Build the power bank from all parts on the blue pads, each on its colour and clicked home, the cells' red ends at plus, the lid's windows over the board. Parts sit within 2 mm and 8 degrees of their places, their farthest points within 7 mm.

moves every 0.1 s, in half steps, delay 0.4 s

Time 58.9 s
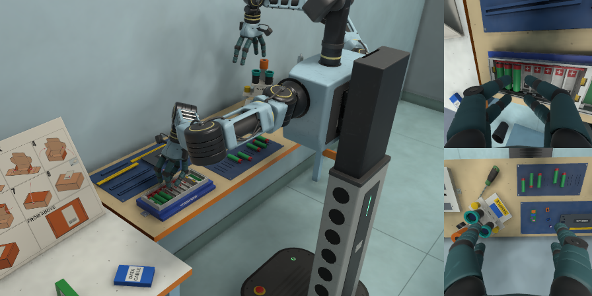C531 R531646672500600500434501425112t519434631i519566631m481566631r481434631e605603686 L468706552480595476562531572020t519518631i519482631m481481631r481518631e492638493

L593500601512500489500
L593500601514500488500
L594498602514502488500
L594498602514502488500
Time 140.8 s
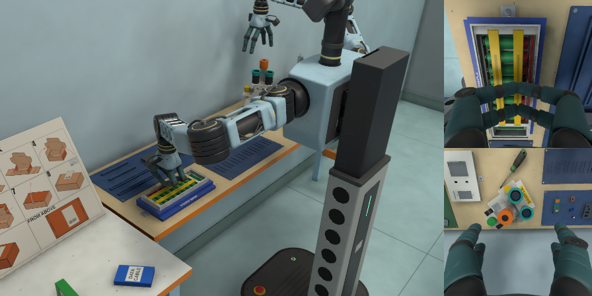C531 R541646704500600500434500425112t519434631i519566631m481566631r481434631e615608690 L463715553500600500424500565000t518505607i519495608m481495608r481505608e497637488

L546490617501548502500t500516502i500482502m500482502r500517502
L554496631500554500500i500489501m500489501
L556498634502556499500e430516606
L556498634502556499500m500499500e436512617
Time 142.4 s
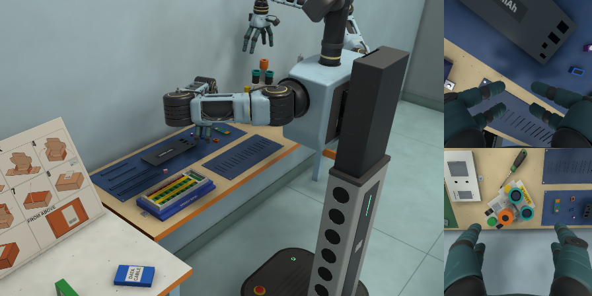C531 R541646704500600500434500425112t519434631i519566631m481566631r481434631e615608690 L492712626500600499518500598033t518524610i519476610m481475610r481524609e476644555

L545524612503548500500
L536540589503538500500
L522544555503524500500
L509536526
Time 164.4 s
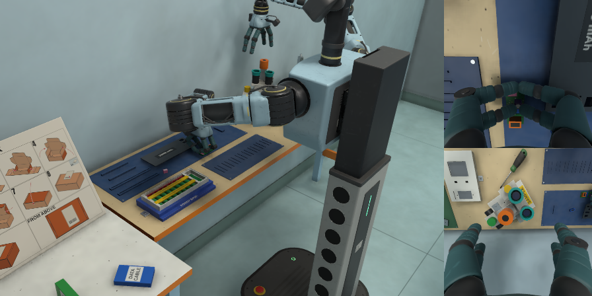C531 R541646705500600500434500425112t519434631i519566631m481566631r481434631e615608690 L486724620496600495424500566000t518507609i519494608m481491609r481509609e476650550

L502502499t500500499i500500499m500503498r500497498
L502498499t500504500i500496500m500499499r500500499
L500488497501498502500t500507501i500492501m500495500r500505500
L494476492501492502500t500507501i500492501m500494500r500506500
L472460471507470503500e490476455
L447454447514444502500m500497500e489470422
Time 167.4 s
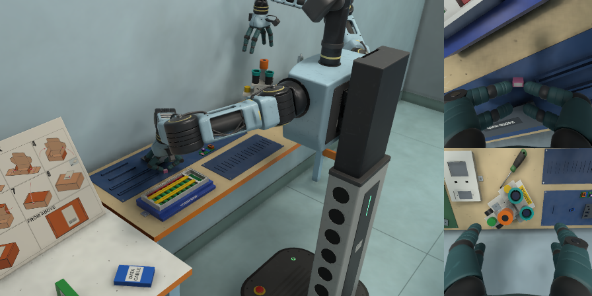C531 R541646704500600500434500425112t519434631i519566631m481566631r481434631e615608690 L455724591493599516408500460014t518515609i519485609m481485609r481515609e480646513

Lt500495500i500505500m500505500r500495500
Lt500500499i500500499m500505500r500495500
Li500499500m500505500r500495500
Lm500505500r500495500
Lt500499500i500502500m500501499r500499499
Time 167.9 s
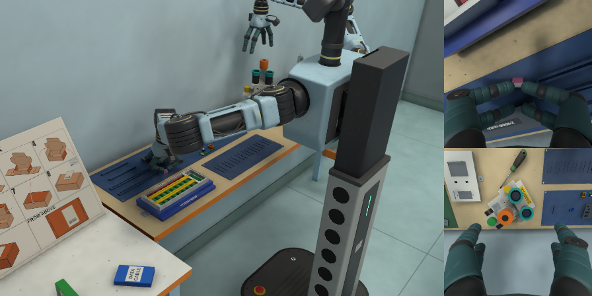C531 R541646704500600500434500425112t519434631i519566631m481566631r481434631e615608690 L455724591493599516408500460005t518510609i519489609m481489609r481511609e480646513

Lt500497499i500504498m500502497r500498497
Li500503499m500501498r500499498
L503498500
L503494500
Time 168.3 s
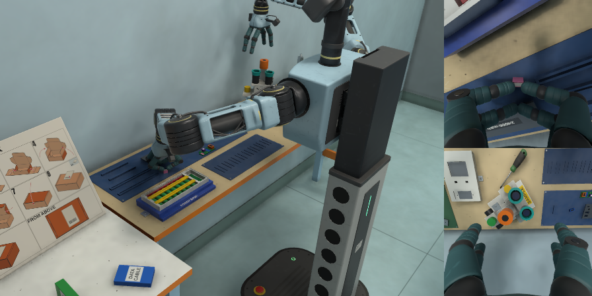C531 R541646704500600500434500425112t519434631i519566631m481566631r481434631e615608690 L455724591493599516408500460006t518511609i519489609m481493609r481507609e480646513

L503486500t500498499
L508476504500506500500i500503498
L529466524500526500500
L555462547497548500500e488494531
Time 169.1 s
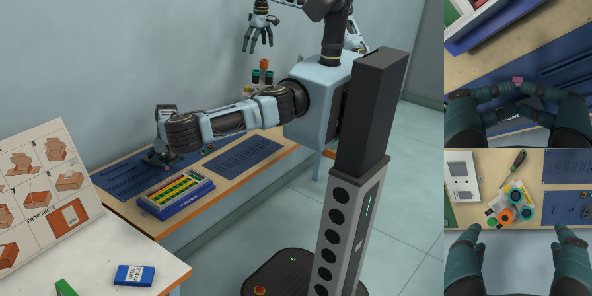C531 R541646704500600500434500425112t519434631i519566631m481566631r481434631e615608690 L459719594495599516404500471005t518510609i519489609m481493608r481507608e479645514

L603500586502588496500
L598500583503586498500
L584504570505572497500
L565508554506556498500i500504497
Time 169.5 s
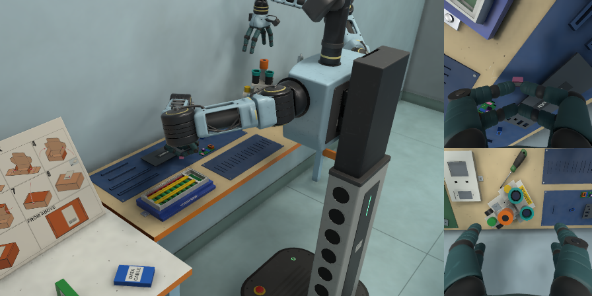C531 R541646704500600500434500425112t519434631i519566631m481566631r481434631e615608690 L477718611503599514403500526005t518510609i519489609m481493608r481507608e476646526

L540512533503534498500t500498499i500505497m500502498r500498498
L518514514t500499500i500503498m500501499r500499499
L505512504
L502510499
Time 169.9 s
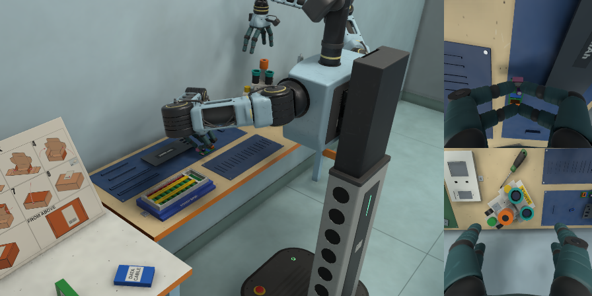C531 R541646704500600500434500425112t519434631i519566631m481566631r481434631e615608690 L491718622511599513422500562005t518510609i519489609m481493608r481507608e475648539

L500506497t500498499
hold
hold
hold
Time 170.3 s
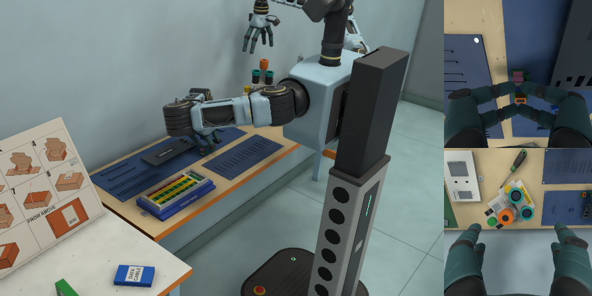C531 R541646704500600500434500425112t519434631i519566631m481566631r481434631e615608690 L492721623512598513425500566005t518511609i519489609m481493608r481507608e475649542

L502502499500500503500
L502504499
L502510499501502504500
L500514497
L500514497
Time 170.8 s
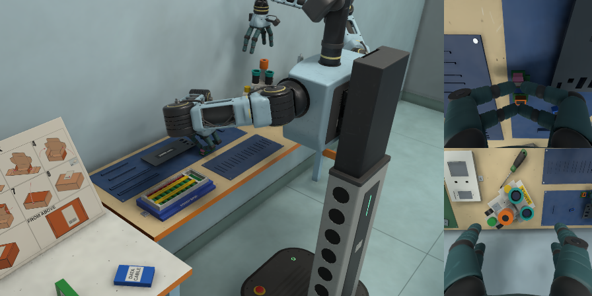C531 R541646704500600500434500425112t519434631i519566631m481566631r481434631e615608690 L492721623511599513425500566005t519511609i519489609m481493608r481507608e475650542

L500514497500500500500
L502520499
L502530499
L502532499t500498499
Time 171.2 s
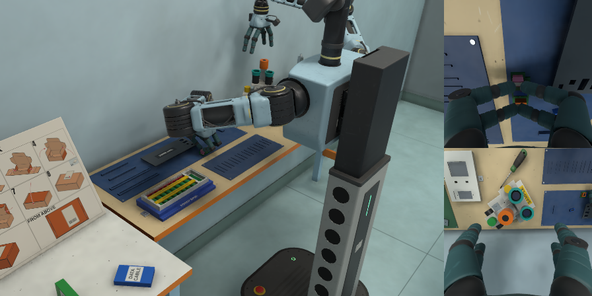C531 R541646704500600500434500425112t519434631i519566631m481566631r481434631e615608690 L492723623510599513425499566005t519511609i519489609m481493608r481507608e476650542

L502526496i500504500m500502499r500498499
L502512496t500497500i500505500
L502498496m500503498r500497498
L502496496
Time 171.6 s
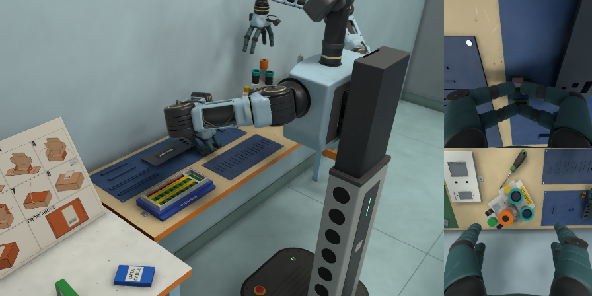C531 R542646704500600500434500425112t519434631i519566631m481566631r481434631e615608690 L492724623509599513425498566006t518510607i519488606m481493608r481507608e476651543

Li500506499
Lt500496499
hold
hold
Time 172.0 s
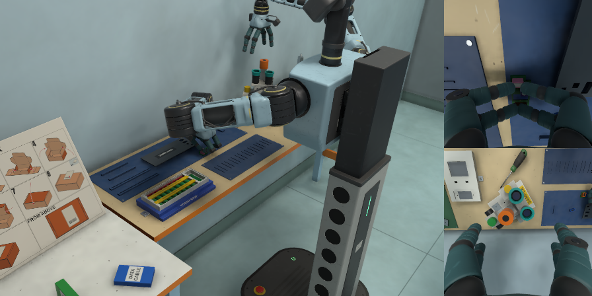C531 R541646705500600500434500425112t519434631i519566631m481566631r481434631e615608690 L492724623509599512425499566005t518510608i519489608m481494608r481506608e476651543

hold
L502500499t500498499i500503498m500501499r500499499
L502498499t500501500i500500499m500500501r500500501
L500488500500502500500t500502500i500498500m500498500r500502500
L501476504500508500500t500505500i500495500m500496500r500504500
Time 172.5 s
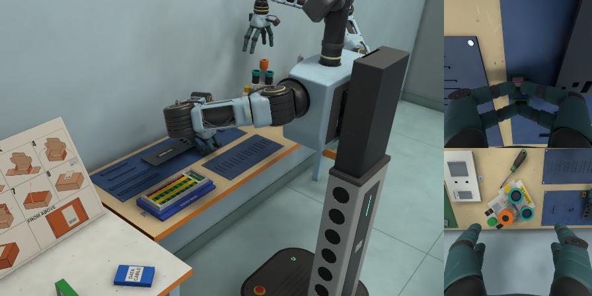C531 R541646704500600500434500425112t519434631i519566631m481566631r481434631e615608690 L492724623510599513425499566005t518511609i519489609m481494608r481507608e476651542

L501464526498536501500t500509500i500490501m500488500r500512500
L501460550497566502500t500507500i500493500
L501468570497592502500
L501480580497606502500
L503492581499612498500i500499500m500498500
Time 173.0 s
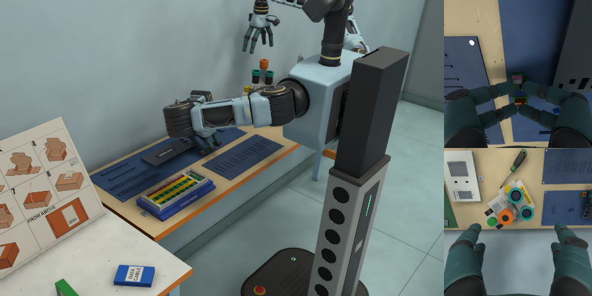C531 R541646704500600500434500425112t519434631i519566631m481566631r481434631e615608690 L492721624510599512429499571015t518516609i519485609m481489608r481511608e475650544

L503498581500610497500
L502502572502600496500r500501500
L501504560502584496500
L501510539502556496500
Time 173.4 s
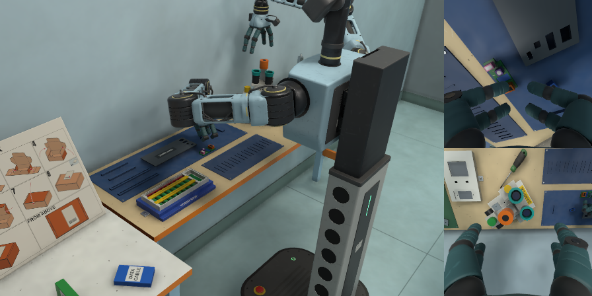C531 R541646705500600500434500425112t519434631i519566631m481566631r481434631e615608690 L492717637514599502479501598023t518520609i519480609m481481609r481519609e478649560

L501512522502530499500
L501514504
L500510500501504502500
L500506497
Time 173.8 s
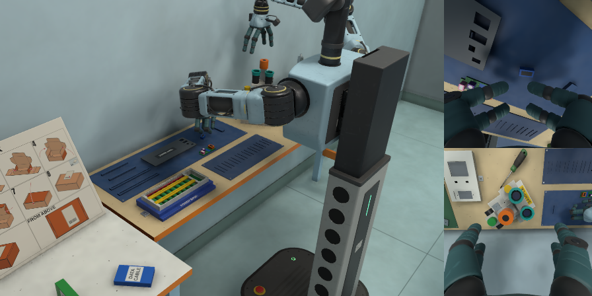C531 R541646705500600500434500425112t519434631i519566631m481566631r481434631e615608690 L493718648517598494530500595023t518520609i519480609m481480609r481520609e486650575

hold
hold
hold
L500512497
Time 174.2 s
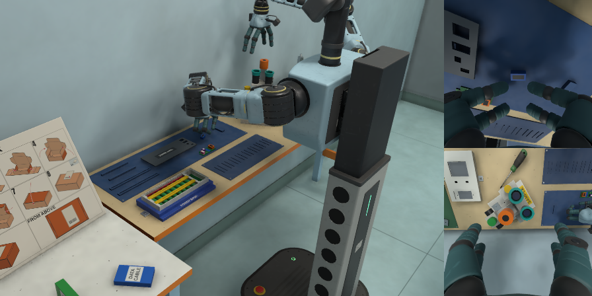C531 R541646704500600500434500425112t519434631i519566631m481566631r481434631e615608690 L493720649516598494535500594023t518520609i519480609m481480609r481520609e487650577

L503522498
L503526498
L502522499
hold
hold
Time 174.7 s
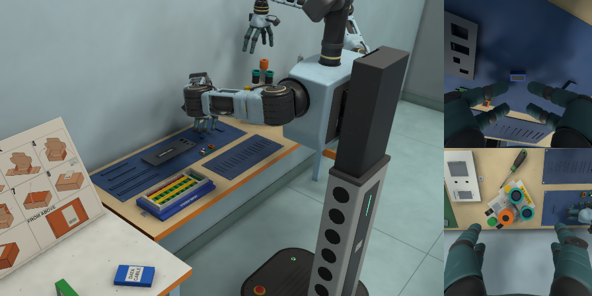C531 R541646704500600500434500425112t519434631i519566631m481566631r481434631e615608690 L493721649516598494535500594023t518520609i519480609m481480609r481520609e487651577

hold
hold
Lt500495500i500505500m500505500r500495500
hold
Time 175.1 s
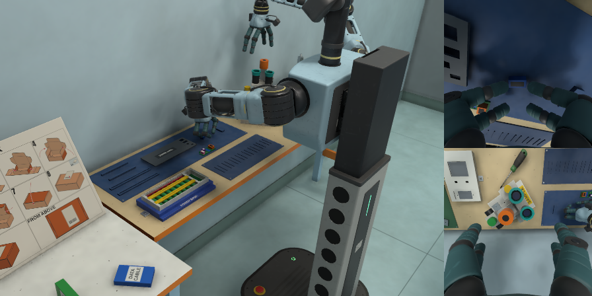C531 R541646704500600500434500425112t519434631i519566631m481566631r481434631e615608690 L493724649516598494535500594023t518520609i519480609m481480609r481520609e488653578

Lt500495500
L500500497t501500500i500499500m500505500r500495500
Lt500501500i500499500m500505500r500495500
hold
Lm500505500r500495500
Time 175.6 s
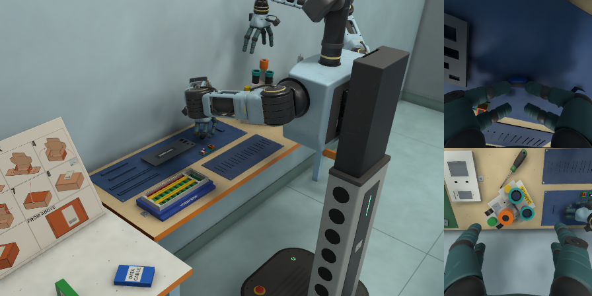C531 R541646704500600500434500425112t519434631i519566631m481566631r481434631e615608690 L493724649516598494535500594016t518516609i519483609m481485609r481516609e488653577

Lm500505500r500495500
hold
Lm500505500r500495500
Lt500499499i500502499m500501499r500499499
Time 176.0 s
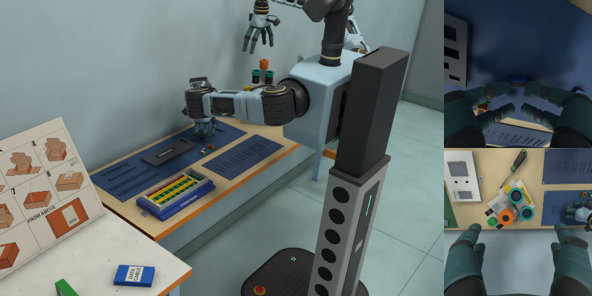C531 R541646704500600500434500425112t519434631i519566631m481566631r481434631e615608690 L493724649516599494535500594017t519516609i519483609m481490609r481510609e488653577

Lt500498499i500504498m500502498r500498498
L500498497i500502499m500500498r500500498
L500496497i500502500m500501499r500499499
L502490496502496499500i500502500
L504478495500494500500t500499500
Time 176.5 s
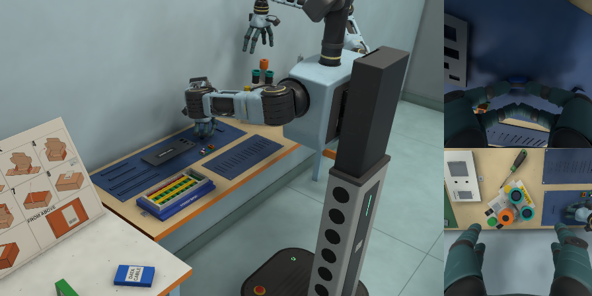C531 R541646704500600500434500425112t519434631i519566631m481566631r481434631e615608690 L493724649516599494535500594017t518516608i519483608m481493609r481507609e488653577

L504470485501474502500
L506464467501444504500
L509470450501414504500e456480428
L512478438501396504500m500502499r500498499
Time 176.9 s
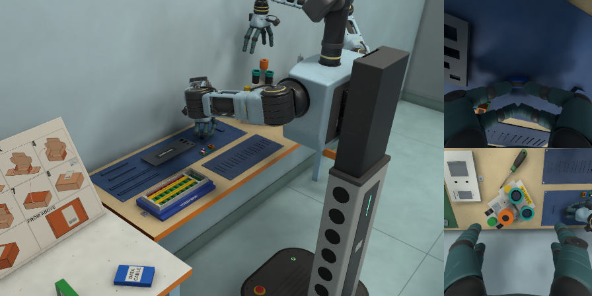C531 R541646705500600500434500425112t519434631i519566631m481566631r481434631e615608690 L493724649516598494534500594014t518515608i519485608m481493608r481507608e487652577

L513490435501386502500t500498499i500502498
L514496434502384499500i500503498m500503498r500497498
L513502439504392495500
L512504448503408493500t500497499i500504498m500503498r500497498
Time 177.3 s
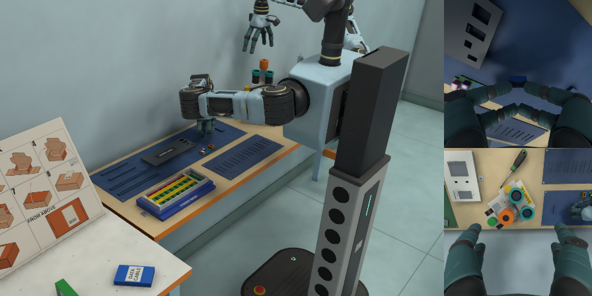C531 R541646704500600500434500425112t519434631i519566631m481566631r481434631e615608690 L494718643514599501493500600014t518515609i519485609m481493608r481507608e481649566

L508508463503434493500
L505512479499462496500t500497498i500505497m500504498r500496498
L503514490
L502512496t500497498m500503498r500497498
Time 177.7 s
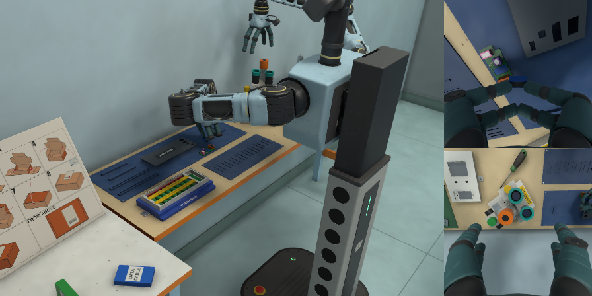C531 R541646704500600500434500425112t519434631i519566631m481566631r481434631e615608690 L496718634511599511440498580014t518515609i519485608m481494608r481506608e476649552

L502508499t500498499i500503498m500501499r500499499
Li500502499
hold
L500500497
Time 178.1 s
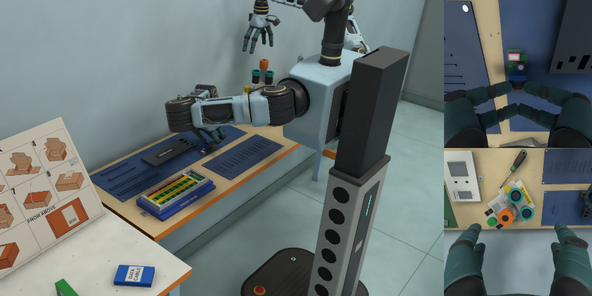C531 R541646704500600500434500425112t519434631i519566631m481566631r481434631e615608690 L496720630511599513424500564014t519515609i519485609m481494608r481506608e476650549

hold
hold
L502504499501500502500
L503508500
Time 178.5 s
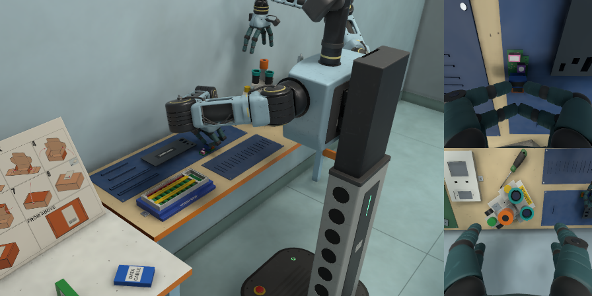C531 R541646704500600500434500425112t519434631i519566631m481566631r481434631e615608690 L496721630511599513424500565014t519514609i519484609m481494608r481507608e476650549

L503514500
L503520500
L502528499
L502534499
L500532497
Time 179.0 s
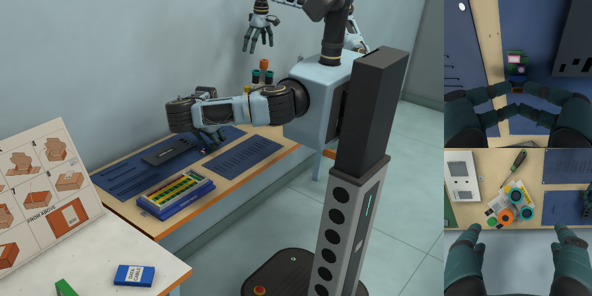C531 R541646704500600500434500425112t519434631i519566631m481566631r481434631e615608690 L497722630510599513424499565014t519514609i519484609m481494608r481507608e476651549

L500526497
L500512497502500499500i500504501m500503499r500497499
L500500497t500498501m500503498r500497498
L500496497i500505501r500496498
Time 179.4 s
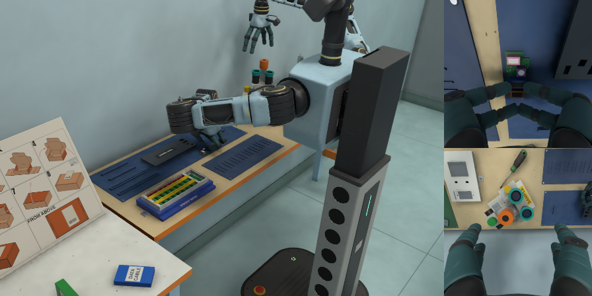C531 R542646704500600500434500425112t519434631i519566631m481566631r481434631e615608690 L497724631510599514424499565014t518514607i519484606m481494608r481507608e477652550

Lt500497500i500505500m500504497
hold
Li500505498
hold
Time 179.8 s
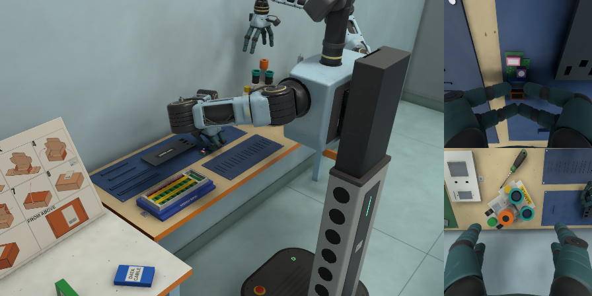C531 R541646705500600500434500425112t519434631i519566631m481566631r481434631e615608690 L497724631509599513424498565014t518514607i519484607m481494608r481506608e477652550

hold
L500490497
L500474493500496500500
L494446477497482500500
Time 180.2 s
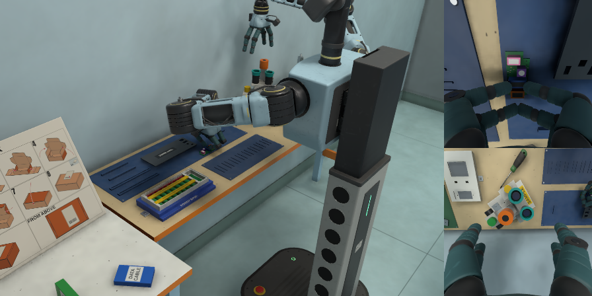C531 R541646704500600500434500425112t519434631i519566631m481566631r481434631e615608690 L497724631510599514424498565014t518514608i519484608m481494608r481506608e477652550

L488426455497464500500t500498499i500504498m500502499r500498499
L476434421496438501500i500503498e490464426
L469456394494416502500i500504498e494468399
L463480375493400500500m500503498r500497498e504476384
L461492368494394502500t500497498i500505497
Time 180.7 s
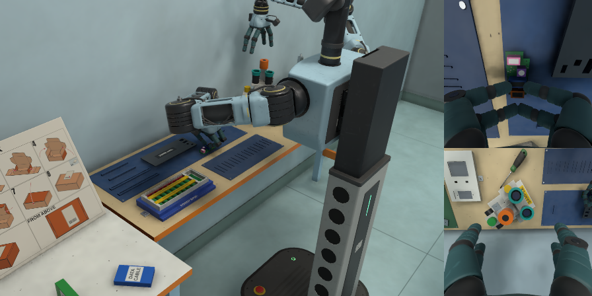C531 R541646705500600500434500425112t519434631i519566631m481566631r481434631e615608690 L496717628509599514418499558014t518514609i519484608m481494608r481506608e475649546

L460498364496392501500m500504497r500496497
L461500366498392501500
L461502366501392502500
L462502370504394502500
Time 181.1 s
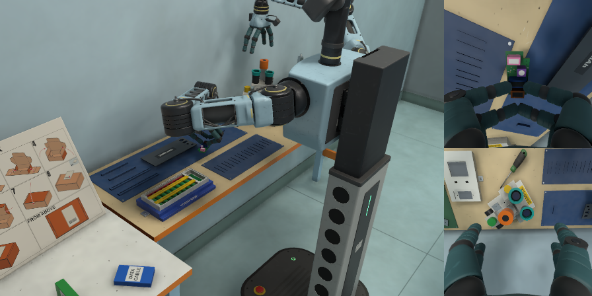C531 R541646704500600500434500425112t519434631i519566631m481566631r481434631e615608690 L491711612502599514401499517014t519514609i519484608m481494609r481506609e475644527

L466506387505408504500
L474508411505428504500
L485512444502456503500
L495514472
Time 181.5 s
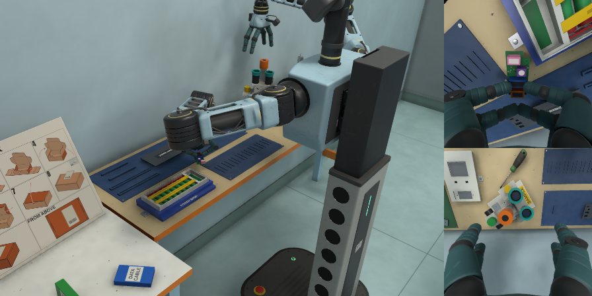C531 R541646704500600500434500425112t519434631i519566631m481566631r481434631e615608690 L483712587491599512414499449014t519514609i519484608m481494608r481506608e483642505

L499514491t500498499i500504498m500502499r500498499
L502510499i500503498m500501499r500499499
L500506500
L502502499
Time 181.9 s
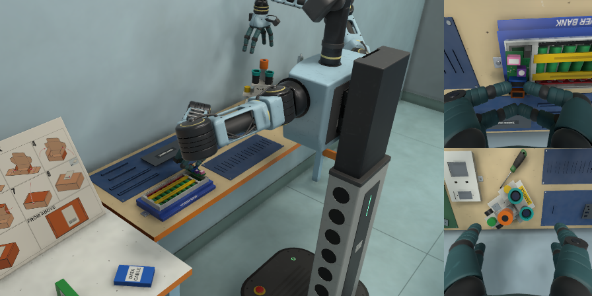C531 R541646704500600500434500425112t519434631i519566631m481566631r481434631e615608690 L479713575486598511434499425014t519514609i519484608m481494608r481506608e490639495

hold
hold
hold
hold
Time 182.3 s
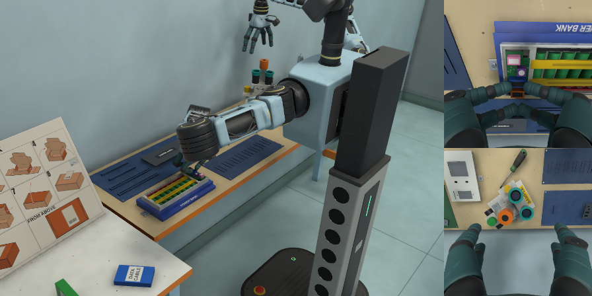C531 R541646704500600500434500425112t519434631i519566631m481566631r481434631e615608690 L479715575486598510435499424014t519514609i519484608m481493608r481507609e490640495

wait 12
L502504499
L503508500
L504516499
L503518498
L502516499
hold
hold
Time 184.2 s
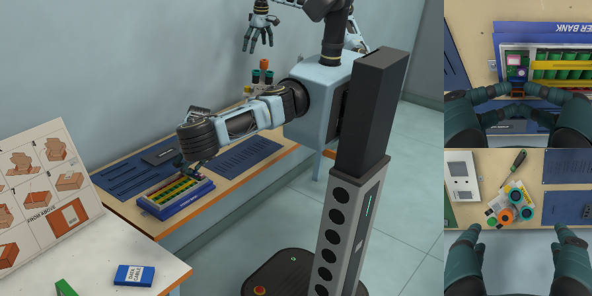C531 R541646704500600500434500425112t519434631i519566631m481566631r481434631e615608690 L479716575486598510435499424014t519514609i519484608m481493608r481507608e489640496

hold
L502498499t500499500i500501500m500501500r500499500
Lt500500499i500499500m500500501r500500501
L502492499t500502500i500498500m500498500r500502500
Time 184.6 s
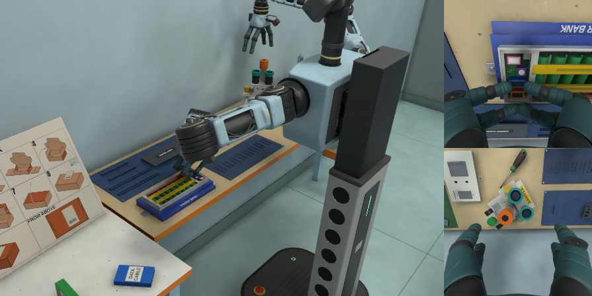C531 R541646704500600500434500425112t519434631i519566631m481566631r481434631e615608690 L479718575486598510435499424014t519515609i519484608m481493608r481507608e489641496

L502488499499500498500t500505500i500495500m500496499r500504499
L510480493494500492500t500503500i500496500m500490499r500510499
L518480487488500486500t500501500i500500501
L527484479481500477500r500507501
